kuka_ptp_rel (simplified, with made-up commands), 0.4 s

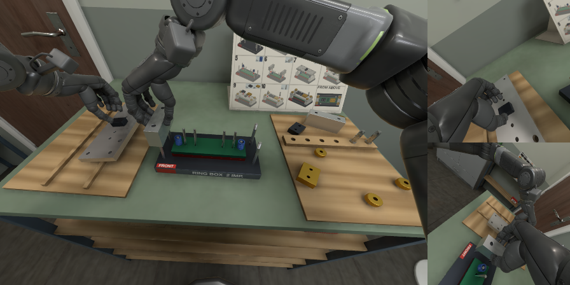R joints 130 15 -87 85 119 -64 -14, 497 92 128, 4 0 -100, 9 100 0, 25, tips 15 27 124, 21 67 125, 4 67 125, -13 66 122, -27 65 109. L joints 126 60 -93 103 83 -62 42, 605 245 74, 8 -18 -98, -99 13 -10, 32, tips 15 -23 124, 21 -70 125, 4 -70 125, -12 -71 122, -27 -73 109. Torso joints 112. Base. Head -4 30. Camera 228 -5 336, 68 -7 -73, -7 -100 2

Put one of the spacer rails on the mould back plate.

R: PTP_REL {A1 -0.59, A2 0.12, A3 -0.25, A4 0.54, A5 -0.58, A6 0.57, A7 0.14}
R: GRIP(9.6)
L: PTP_REL {A1 -0.02, A2 -0.03, A3 0.00, A4 -0.06, A5 0.01, A6 0.02, A7 -0.03}
